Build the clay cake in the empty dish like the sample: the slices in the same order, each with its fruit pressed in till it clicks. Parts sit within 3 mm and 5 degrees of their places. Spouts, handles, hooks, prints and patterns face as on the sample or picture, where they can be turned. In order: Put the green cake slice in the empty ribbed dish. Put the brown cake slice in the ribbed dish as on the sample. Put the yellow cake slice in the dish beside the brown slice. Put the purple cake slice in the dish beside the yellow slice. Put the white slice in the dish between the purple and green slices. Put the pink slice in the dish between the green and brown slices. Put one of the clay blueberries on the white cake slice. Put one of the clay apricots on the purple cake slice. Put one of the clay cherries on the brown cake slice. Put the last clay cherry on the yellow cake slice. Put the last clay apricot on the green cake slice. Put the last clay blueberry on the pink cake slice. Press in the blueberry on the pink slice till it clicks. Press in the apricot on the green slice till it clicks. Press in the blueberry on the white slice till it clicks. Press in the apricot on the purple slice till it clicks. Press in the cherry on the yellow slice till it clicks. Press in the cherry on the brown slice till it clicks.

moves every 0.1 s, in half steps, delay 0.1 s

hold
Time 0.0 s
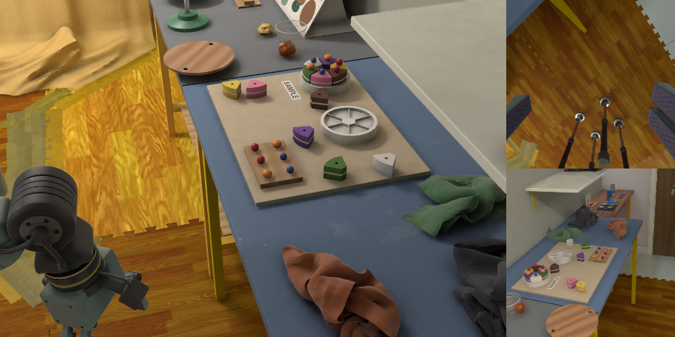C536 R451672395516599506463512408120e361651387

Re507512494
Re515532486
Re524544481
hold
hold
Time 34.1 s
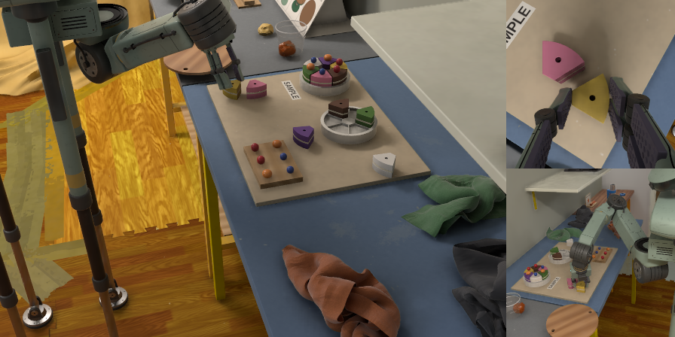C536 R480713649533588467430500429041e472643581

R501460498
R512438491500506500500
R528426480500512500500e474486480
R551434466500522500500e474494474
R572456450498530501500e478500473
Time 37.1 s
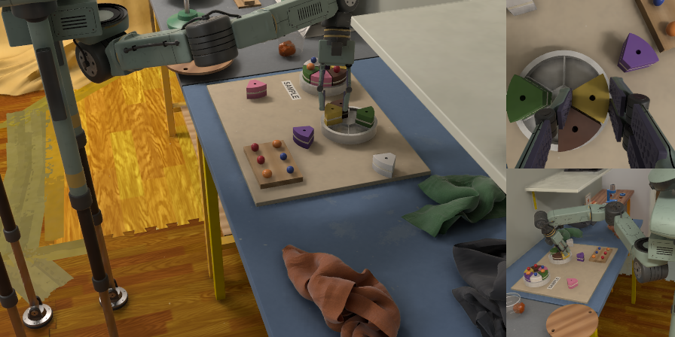C536 R542708604494588454401500512041e474652577

R500504500
hold
hold
R500500500500500500510
R500500500500500500508
hold
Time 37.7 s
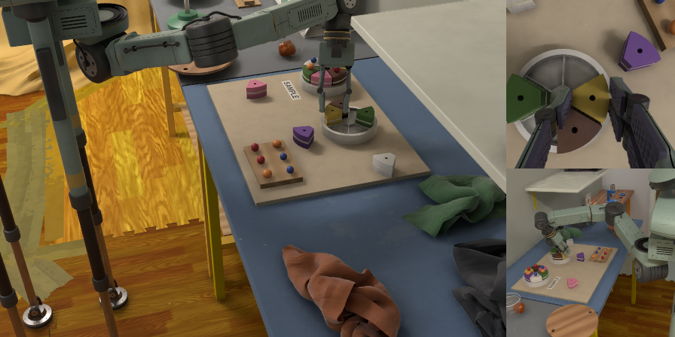C536 R542709604494588454401500512042e474653577

hold
R500498500
R500486500
R498472501500498500505
R493466498498492501500
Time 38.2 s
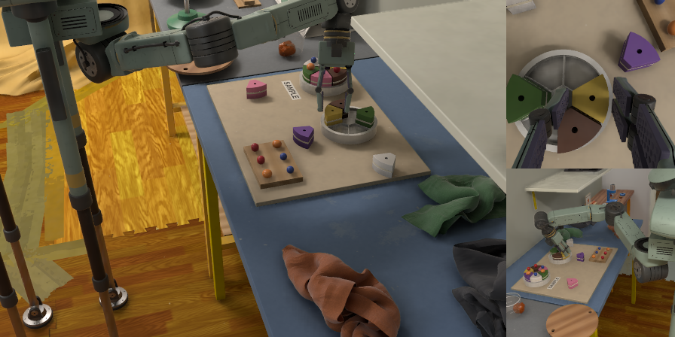C536 R542708604494588454401500512050e474652577

R485470491494484500500
R478484487492476500500
R473496482492470500500
R470502481490466501500
R468500481489466499500
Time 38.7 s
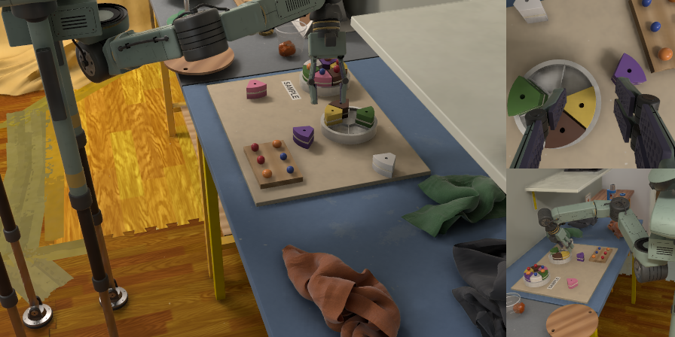C536 R538702601503586449400500494055e468647573

R469500483491468498500
R468502481491466498500
R470502479491466498500
R470502481491468496500e449500462
R470510481491468496500e453522454
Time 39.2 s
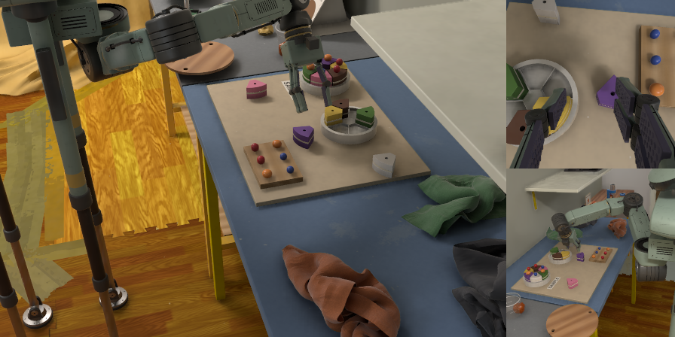C536 R529702596523580445408500462055e455643563

R471518483491468496500e456538452
R478520485495476497500e466530465
R485518490498484499500e474518478
R495510495
hold
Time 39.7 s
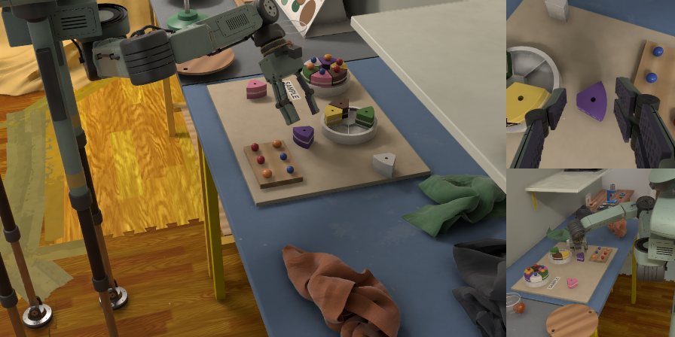C536 R522706592539576448420500440055e444649552

hold
hold
R503514497
R505528495
R505532495
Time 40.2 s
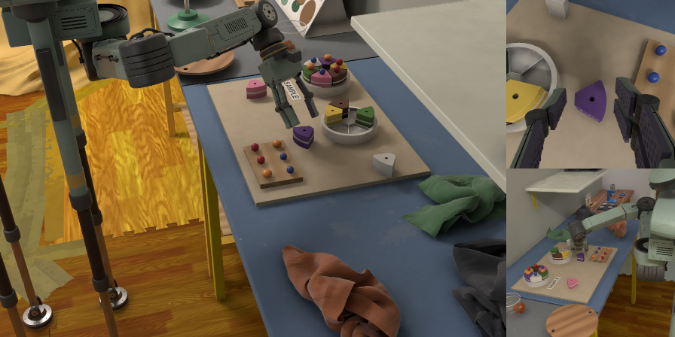C536 R523708591539576448420500440054e444650552

R505528495
R503518495
R501508498
hold
R500502500
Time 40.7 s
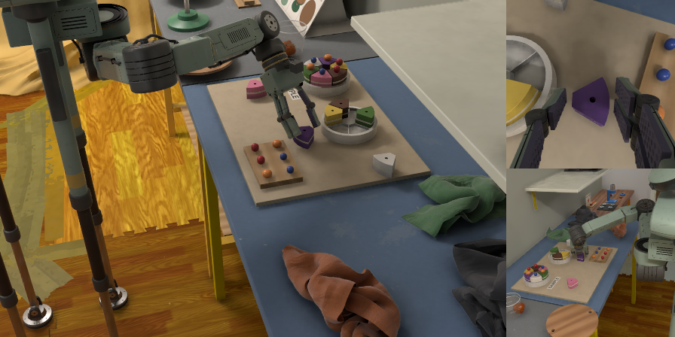C536 R524714590539576448420500440055e445653551

R500500500498500499479
R500500500
R500500500500500500500
hold
hold
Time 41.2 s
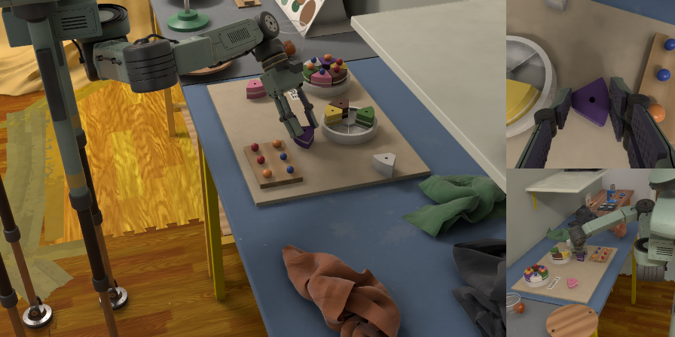C536 R524714590540575447420500440042e445653552

hold
hold
hold
R500480500
R502456501
R518434504500494500500
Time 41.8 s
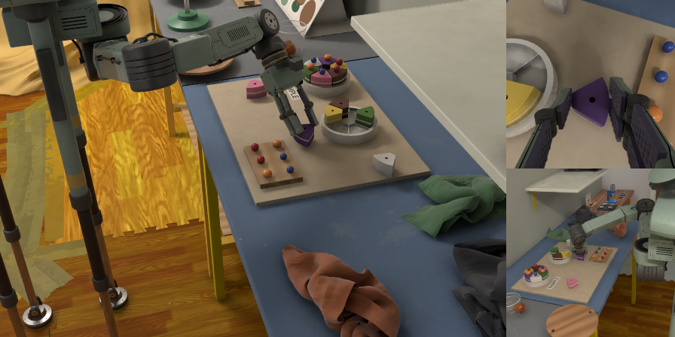C536 R524711590540575447420500440041e445652552

R541426508500484500500
R570440515500474500500e518508506
R588468518499468498500e536538503
R579490516499472498500e532534504
R555500512499480498500
